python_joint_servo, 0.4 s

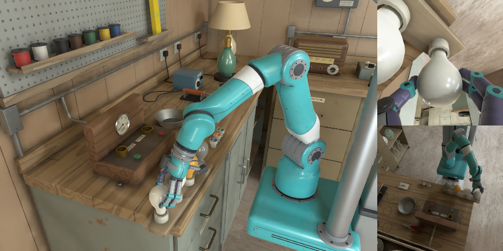R joints -46 17 105 -9 36 -99, 381 328 977, 32 32 -89, -71 70 0, 51, tips 0 -34 122, 10 31 123, -10 31 123. Torso joints 503. Camera 89 834 1500, 35 -81 -47, -92 -39 0
arm.servo_j([-0.796, 0.291, 1.839, -0.163, 0.628, -1.730])
arm.gripper.move(0.051)
arm.move_thumb(0.000, -0.034, 0.122)
arm.move_index(0.010, 0.031, 0.123)
arm.move_middle(-0.010, 0.031, 0.123)
torso.move(0.503)

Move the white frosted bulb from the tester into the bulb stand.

arm.servo_j([-0.797, 0.292, 1.834, -0.164, 0.635, -1.732])
arm.gripper.move(0.056)
arm.move_thumb(0.000, -0.037, 0.122)
arm.move_index(0.010, 0.034, 0.123)
arm.move_middle(-0.010, 0.034, 0.123)
